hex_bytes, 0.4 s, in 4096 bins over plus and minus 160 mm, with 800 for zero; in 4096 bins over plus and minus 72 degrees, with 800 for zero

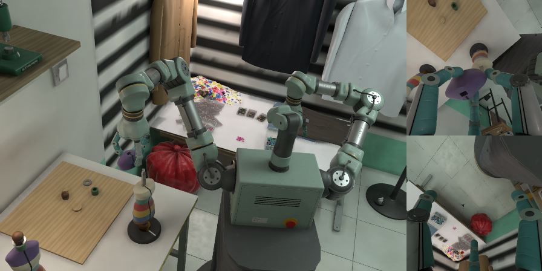R 426 1021 1357, 0 100 0, -100 0 3, 142, tips 0 -82 147, 71 41 147, -71 41 147. L -149 847 956, -2 100 -1, 59 2 81, 48, tips 0 30 146, 29 -15 146, -29 -15 146. Base. Camera 1191, 5 62 79, 100 -8 0

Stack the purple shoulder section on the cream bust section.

8017FB8008008008000008008008008008008008008008006DF8EF80F7F57FB82AC3C80081180881F7EF80A7E77E880C800800800
